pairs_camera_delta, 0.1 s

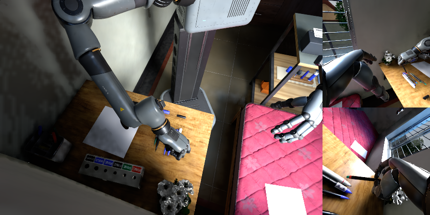R 55 173 649, -5 74 67, 90 32 -29, 0, tips 18 36 107, 25 57 108, 6 44 69, -13 41 61. L 365 35 541, -62 33 71, 34 -70 62, 96, tips 17 13 122, 29 -106 123, 6 -107 125, -18 -107 121. Base. Camera 754, -1 -51 -86

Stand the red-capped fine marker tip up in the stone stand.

R: position x=-25 y=+2 z=-15 rotation rx=-8.0 ry=-0.4 rz=+2.1 thumb thumb_x=+0 thumb_y=+1 thumb_z=-1 index index_x=+0 index_y=-1 index_z=-1 middle middle_x=+0 middle_y=+0 middle_z=+0 ring ring_x=+0 ring_y=+0 ring_z=+0 | L: position x=+0 y=+0 z=+0 rotation rx=+0.1 ry=+0.0 rz=+0.0
